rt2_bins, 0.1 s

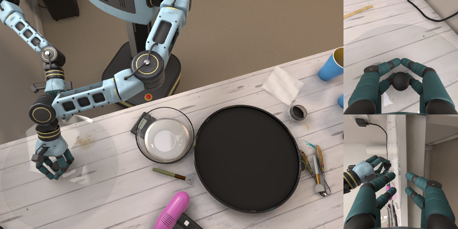R 549 18 2, 78 58 -26, -20 -15 -97, 19, tips 19 -18 131, 19 17 131, -19 18 131, -19 -17 131. L 711 135 31, 62 26 -74, 38 -92 0, 0, tips 18 7 129, 19 -7 129, -19 -13 130, -19 13 130. Camera 649 479 812, -33 -13 -93, -45 89 4

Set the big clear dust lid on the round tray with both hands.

0 128 128 128 128 128 128 231 128 130 128 128 126 128 128 126 128 128 130 128 128 128 128 128 128 128 249 128 127 127 128 130 127 128 130 127 128 126 127
